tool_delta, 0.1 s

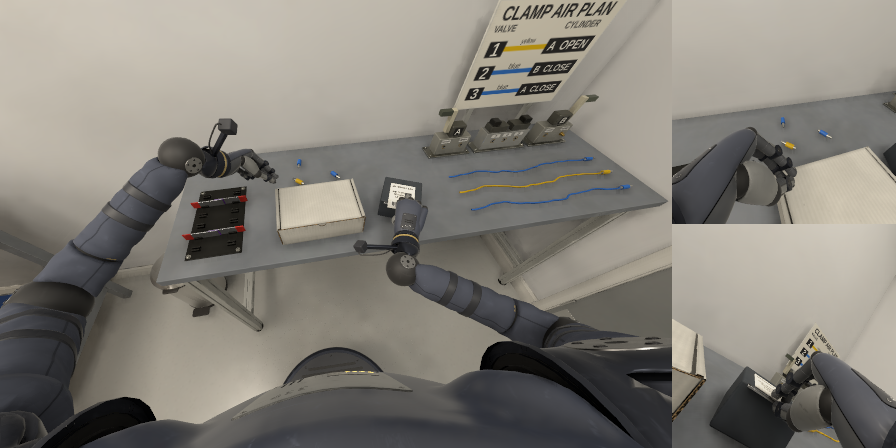R 188 499 418, 20 64 74, 17 -77 62, 0, tips 15 39 124, 24 53 126, 6 54 125, -10 40 64, -22 39 57. L -176 424 459, 62 78 3, 18 -10 -98, 0, tips 15 -42 124, 24 -51 125, 6 -50 125, -10 -42 60, -22 -40 55. Camera 1434, 0 81 58, 100 0 0

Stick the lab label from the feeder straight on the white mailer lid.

R500499501501500500501t501506498i499498498m500499500r500500497l501501498 L500500500t500498500i500502499m500501499r499500499l500500500
